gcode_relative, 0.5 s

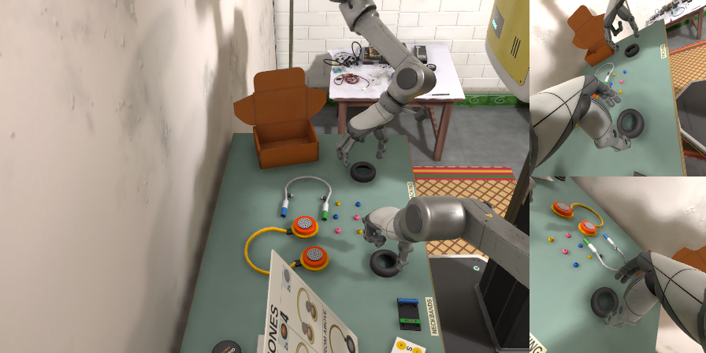R 361 -92 59, 0 0 -100, 98 18 0, 73, tips 11 6 134, 26 95 135, 7 95 135, -11 44 71. L 343 212 59, 0 0 -100, -49 87 0, 73, tips 11 -6 134, 25 -95 135, 7 -95 135, -11 -44 71. Camera 528 898 887, 7 -74 -67, -100 -3 -6

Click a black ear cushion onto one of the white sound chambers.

T1 G91 G1 X-0.7 Y0.0 Z0.4 A0.0 B0.0 C0.0 S72.9
T2 G91 G1 X-0.3 Y-1.2 Z-9.9 A0.0 B0.0 C0.0 S72.9
